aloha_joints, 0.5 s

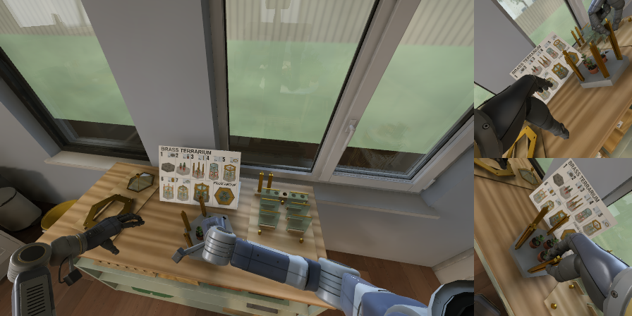R joints 13 30 -79 98 -2 -82 56, 409 58 168, 2 -1 -100, 97 25 2, 6, tips 15 35 124, 24 54 126, 6 57 125, -10 43 56, -22 41 51. L joints 86 23 -51 83 72 -82 -75, 446 354 174, 26 -22 -94, -72 60 -34, 96, tips 15 12 123, 21 -106 124, 4 -106 125, -13 -107 122, -28 -104 102. Torso joints 732. Base. Camera 117 -6 802, 75 -7 -65, -9 -100 0
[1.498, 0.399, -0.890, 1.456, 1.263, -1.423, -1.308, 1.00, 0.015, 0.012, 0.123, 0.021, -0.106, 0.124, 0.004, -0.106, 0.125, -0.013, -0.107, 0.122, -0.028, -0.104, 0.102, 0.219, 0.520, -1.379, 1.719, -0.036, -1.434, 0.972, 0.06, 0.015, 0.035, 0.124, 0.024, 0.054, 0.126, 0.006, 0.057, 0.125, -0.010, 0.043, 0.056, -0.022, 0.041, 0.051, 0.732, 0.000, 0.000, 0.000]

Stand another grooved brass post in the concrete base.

[1.499, 0.399, -0.891, 1.457, 1.263, -1.423, -1.308, 1.00, 0.015, 0.012, 0.123, 0.021, -0.106, 0.124, 0.004, -0.106, 0.125, -0.013, -0.107, 0.122, -0.028, -0.104, 0.102, 0.252, 0.482, -1.416, 1.707, -0.088, -1.391, 0.981, 0.00, 0.017, 0.044, 0.121, 0.022, 0.047, 0.123, 0.006, 0.051, 0.122, -0.010, 0.043, 0.056, -0.021, 0.041, 0.051, 0.732, 0.000, 0.000, 0.000]
